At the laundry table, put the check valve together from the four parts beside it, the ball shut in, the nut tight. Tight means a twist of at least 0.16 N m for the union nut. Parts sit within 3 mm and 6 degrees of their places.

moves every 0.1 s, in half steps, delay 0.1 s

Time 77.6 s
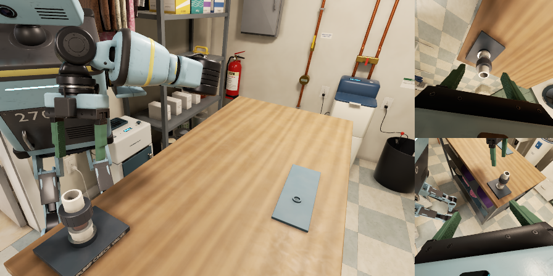C529 R363556342571564527557468424110e272575347 L438576356501594466598493484080e499546416

done
